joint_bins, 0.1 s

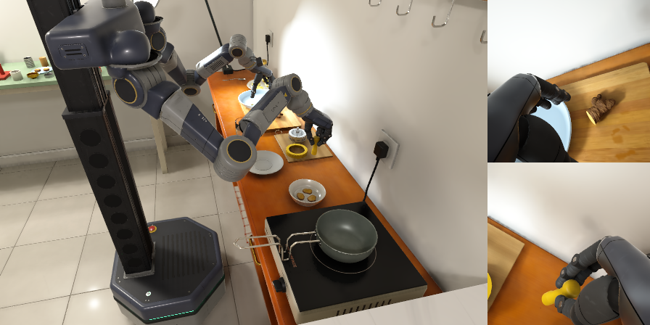R joints 35 61 -73 87 31 -78 49, 597 -156 123, 1 0 -100, 100 -9 1, 5, tips 15 34 124, 24 55 125, 6 54 125, -10 43 56, -22 42 51. L joints 43 42 -57 107 13 -100 44, 514 238 144, -1 0 -100, -92 -38 1, 94, tips 15 9 124, 21 -98 127, 4 -102 125, -12 -103 122, -28 -100 105. Torso joints 542. Base. Camera 195 -991 688, 15 80 -58, 98 -20 -2

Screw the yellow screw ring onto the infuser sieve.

139 127 129 137 129 122 128 0 128 128 128 128 128 128 128 128 128 128 128 128 128 128 128 117 128 125 123 125 132 134 250 128 128 128 128 128 128 128 128 128 128 128 128 128 128 128 128 128 128 128
